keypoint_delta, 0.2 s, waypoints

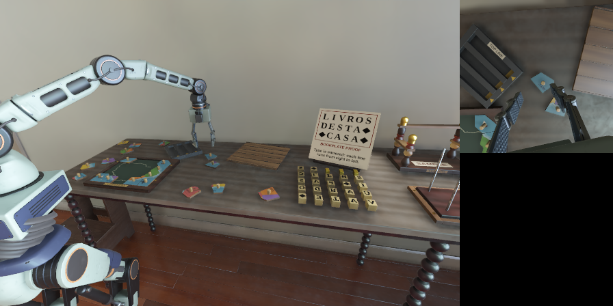R -155 401 1013, 0 100 8, 100 0 -5, 70. Base. Camera 488, -3 42 91, 100 7 0

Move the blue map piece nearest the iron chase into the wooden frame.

R521500505502500509501500496 B500500500
